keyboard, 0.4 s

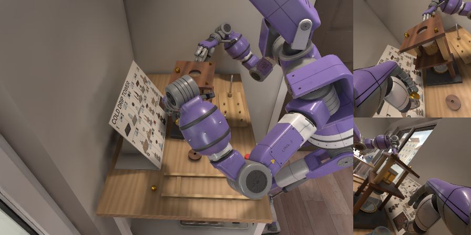R 87 629 1064, -41 80 -44, -53 -60 -59, 34, tips 15 22 125, 23 71 126, 7 71 125, -10 40 66. L -26 572 606, -1 100 0, 31 0 -95, 12, tips 15 -31 125, 24 -58 126, 7 -58 126, -10 -41 61. Base. Camera 827, -4 68 73, 100 5 0

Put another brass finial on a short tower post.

L> d49 r46 w64 e13 x12
